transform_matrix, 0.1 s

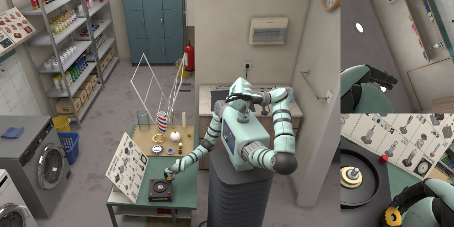R 418 -117 935, 0 0 -100, 63 -77 0, 23, tips 13 22 105, 20 58 105, 5 57 106. L 154 256 1711, 81 55 -21, -58 69 -44, 81, tips 13 10 103, 18 -89 104, 3 -90 105. Base. Camera 545 1124 2340, -11 -81 -57, -98 17 -6
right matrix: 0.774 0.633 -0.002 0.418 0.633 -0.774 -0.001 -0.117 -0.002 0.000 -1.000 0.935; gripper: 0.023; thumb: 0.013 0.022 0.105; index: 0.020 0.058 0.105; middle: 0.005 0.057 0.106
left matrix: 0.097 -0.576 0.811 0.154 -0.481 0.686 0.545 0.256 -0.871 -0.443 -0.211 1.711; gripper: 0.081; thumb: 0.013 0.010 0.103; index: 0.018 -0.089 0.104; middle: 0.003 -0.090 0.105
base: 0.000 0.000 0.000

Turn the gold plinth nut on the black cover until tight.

right matrix: 0.774 0.633 -0.003 0.419 0.633 -0.774 -0.002 -0.116 -0.004 0.000 -1.000 0.935; thumb: 0.012 0.021 0.105; index: 0.020 0.059 0.105; middle: 0.005 0.058 0.106
left matrix: 0.098 -0.576 0.812 0.154 -0.480 0.687 0.545 0.258 -0.872 -0.443 -0.210 1.711
